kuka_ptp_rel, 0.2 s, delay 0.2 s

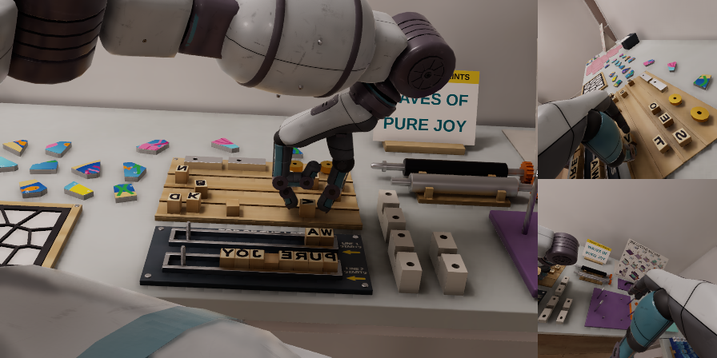R joints 128 63 -62 101 -105 89 -146, 774 -385 313, 0 0 -100, 100 0 0, 119, tips 21 -14 152, 30 130 154, 6 130 155. L joints 134 -1 -113 51 95 -111 153, 877 -13 34, 0 -1 -100, 28 -96 1, 13, tips 21 -35 153, 23 -82 155, 9 -55 93. Torso joints 280. Camera 26 -273 502, 84 32 -45, 37 -93 5

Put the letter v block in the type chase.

L: PTP_REL {A1 -0.08, A2 -0.01, A3 0.00, A4 -0.05, A5 -0.05, A6 0.04, A7 -0.02}
L: GRIP(0.0)
L: SET_thumb({thumb_x 0.0, thumb_y -1.0, thumb_z -0.8})
L: SET_index({index_x -0.4, index_y 1.7, index_z -0.7})
